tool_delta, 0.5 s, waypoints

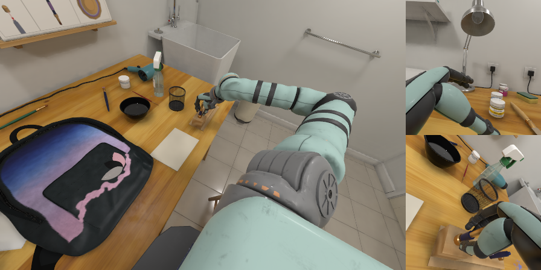R 72 438 507, 1 100 -1, -65 2 76, 19, tips 12 24 104, 21 55 105, 5 55 105. L -456 412 -309, -30 43 85, 91 41 11, 81, tips 13 10 103, 18 -89 104, 3 -89 105. Base. Head -55 43. Camera 531, 14 76 64, 98 -18 0

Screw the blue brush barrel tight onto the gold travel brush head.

R499501498499499382501t500500500i499499500m500500500 L500500501 B500500500 E500500
